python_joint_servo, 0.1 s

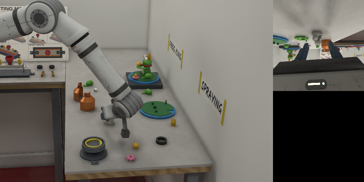R joints 34 63 77 44 81 32, 597 -174 59, 1 81 -59, -100 0 -2, 58. Torso joints 527. Camera 186 -1394 732, 35 84 -41, 93 -36 4
arm.servo_j([0.585, 1.092, 1.345, 0.761, 1.405, 0.557])
arm.gripper.move(0.058)
torso.move(0.527)

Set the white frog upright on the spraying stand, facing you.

arm.servo_j([0.531, 1.010, 1.401, 0.628, 1.313, 0.482])
